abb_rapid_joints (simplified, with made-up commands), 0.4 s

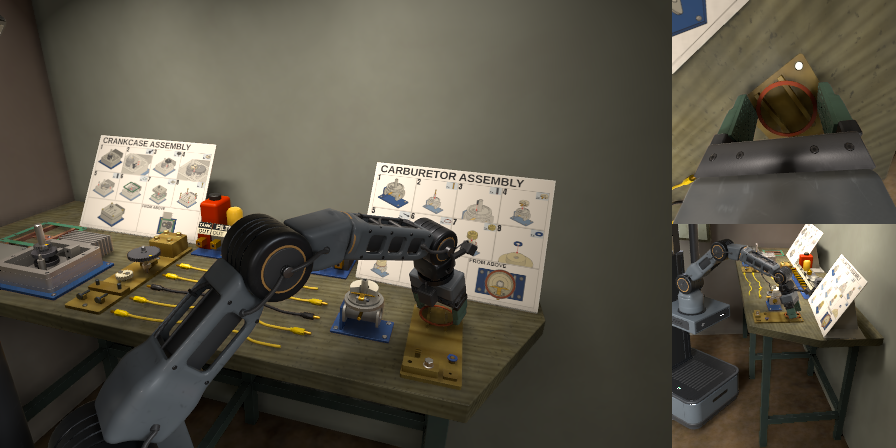R joints -5 40 66 5 51 -13, 691 62 33, 37 10 -92, 26 -97 0, 75. Torso joints 305. Base. Camera 92 -457 514, 50 78 -37, 85 -53 2
MoveAbsJ [-4.5,40.0,66.3,5.0,51.3,-13.0], v10, fine, tool0;
g_MoveTo 75.2;
Set_torso [305.3];
Set_base [0.0,0.0,0.0];

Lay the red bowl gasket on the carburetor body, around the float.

MoveAbsJ [-4.7,38.3,65.8,4.7,53.4,-12.6], v60, fine, tool0;
g_MoveTo 73.5;
